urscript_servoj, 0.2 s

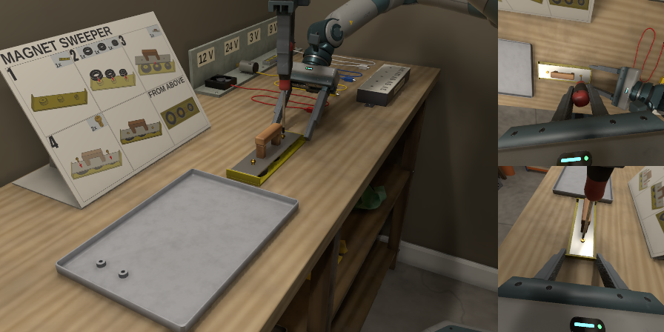R joints 93 52 -109 115 -75 33 -29, 569 -105 22, 13 69 -71, 98 -19 0, 75. L joints 126 3 -117 86 130 -72 73, 577 -62 188, -1 0 -100, 8 -100 0, 32. Torso joints 628. Camera 338 875 473, 28 -83 -48, -95 -32 0
servoj([1.6301, 0.9098, -1.8971, 2.0141, -1.3023, 0.5674, -0.5040]) # right
rq_move(105) # right
servoj([2.1948, 0.0539, -2.0451, 1.5049, 2.2616, -1.2612, 1.2679]) # left
rq_move(190) # left
set_torso([0.628])

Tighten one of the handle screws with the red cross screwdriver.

servoj([1.6301, 0.9101, -1.8966, 2.0140, -1.3009, 0.5685, -0.5048]) # right
rq_move(125) # right
servoj([2.2824, 0.0036, -2.1779, 1.5103, 2.3924, -1.1683, 1.8729]) # left
rq_move(254) # left
